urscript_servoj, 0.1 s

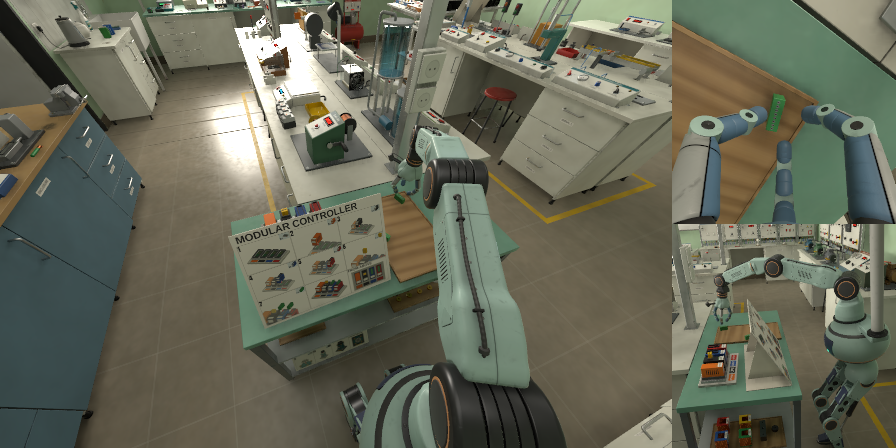R joints 28 65 40 7 61 61, 635 -330 69, 14 -3 -99, -2 -100 3, 42, tips 0 -29 146, 25 15 147, -25 15 146. Torso joints 282. Base. Camera 44 184 728, 60 -22 -77, -35 -94 0
servoj([0.4800, 1.1336, 0.6992, 0.1135, 1.0573, 1.0660])
rq_move(179)
set_thumb([0.000, -0.029, 0.146])
set_index([0.025, 0.015, 0.147])
set_middle([-0.025, 0.015, 0.146])
set_torso([0.282])
set_base([0.000, 0.000, 0.0000])

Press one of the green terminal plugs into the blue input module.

servoj([0.4695, 1.1488, 0.6762, 0.0883, 1.0808, 0.9462])
set_middle([-0.026, 0.015, 0.146])
